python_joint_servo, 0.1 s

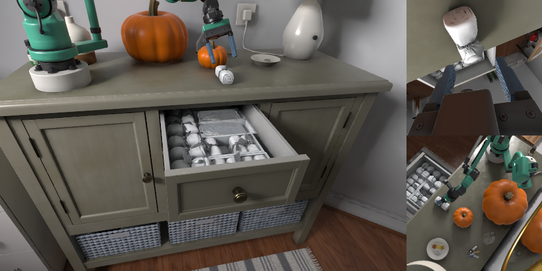R joints -50 50 121 -28 79 -78, 356 298 1054, 47 -15 -87, 69 67 26, 55. Camera 678 -306 1233, -44 70 -56, 83 55 3
arm.servo_j([-0.874, 0.867, 2.118, -0.485, 1.380, -1.361])
arm.gripper.move(0.055)

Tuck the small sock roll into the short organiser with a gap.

arm.servo_j([-0.881, 0.880, 2.107, -0.487, 1.380, -1.363])
